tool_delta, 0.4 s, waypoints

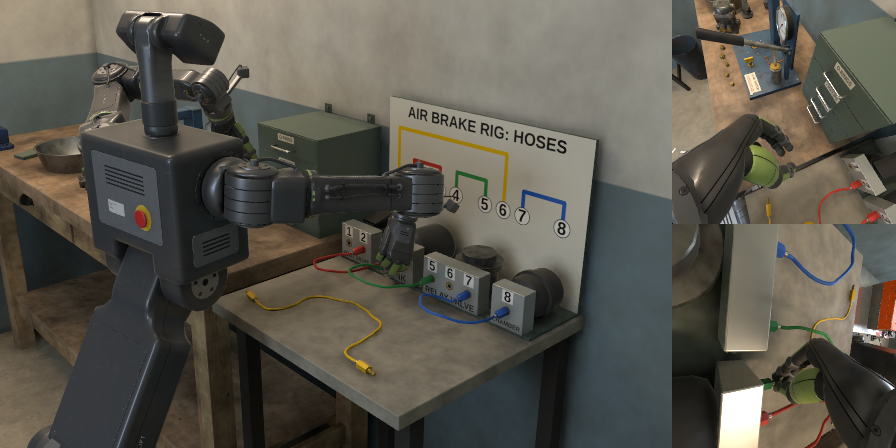R 118 756 1679, -32 82 47, -5 48 -87, 0, tips 15 40 125, 25 52 126, 6 51 125, -10 43 56, -22 42 51. L -210 522 1813, 60 80 2, 55 -40 -73, 16, tips 15 -31 125, 24 -62 126, 6 -62 125, -10 -40 66, -21 -39 60. Base. Camera 816, 0 36 93, 100 1 0

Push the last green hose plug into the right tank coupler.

R504498500501502500500t507547470i490474486m498477484r500500500l500500500 L500500499500500500501t500500500i500499500m500500500r500500500l499500500
